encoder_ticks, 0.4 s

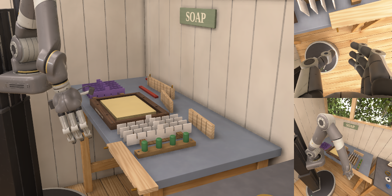R joints 31 25 -17 128 36 37 -28, 407 -259 101, 23 14 -96, 37 -93 -5, 43, tips 0 -36 176, 30 30 178, 0 30 178, -30 30 178. Torso joints 799. Base. Camera 886 -1234 575, -21 93 -31, 98 22 -2
2405,2338,1858,3509,2461,2470,1731,43,0,-36,176,30,30,178,0,30,178,-30,30,178,799,0,0,2048

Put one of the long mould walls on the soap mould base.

2636,2394,2020,3460,2555,2555,1244,40,0,-33,176,30,31,178,0,31,178,-30,29,178,799,0,0,2048
